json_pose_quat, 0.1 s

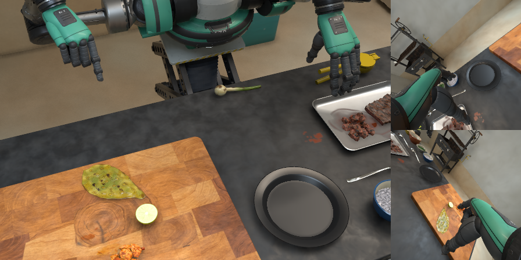R 416 -445 299, 11 -2 -99, 91 40 9, 72, tips 15 -12 123, 15 106 124, 6 43 74, -10 40 66, -21 39 60. L 607 55 287, 0 0 -100, -100 0 0, 96, tips 15 12 123, 21 -106 124, 4 -106 125, -13 -107 122, -28 -104 102. Camera 1216 -483 935, -63 24 -74, 34 94 1
{"right": {"position": [0.416, -0.445, 0.299], "rotation": [0.050, 0.546, 0.836, 0.023], "gripper": 0.072, "thumb": [0.015, -0.012, 0.123], "index": [0.015, 0.106, 0.124], "middle": [0.006, 0.043, 0.074], "ring": [-0.010, 0.040, 0.066], "little": [-0.021, 0.039, 0.060]}, "left": {"position": [0.607, 0.055, 0.287], "rotation": [0.000, 0.707, -0.707, 0.000], "gripper": 0.096, "thumb": [0.015, 0.012, 0.123], "index": [0.021, -0.106, 0.124], "middle": [0.004, -0.106, 0.125], "ring": [-0.013, -0.107, 0.122], "little": [-0.028, -0.104, 0.102]}}

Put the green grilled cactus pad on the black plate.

{"right": {"position": [0.432, -0.442, 0.275], "rotation": [0.078, 0.431, 0.898, 0.037]}, "left": {"position": [0.606, 0.056, 0.288]}}
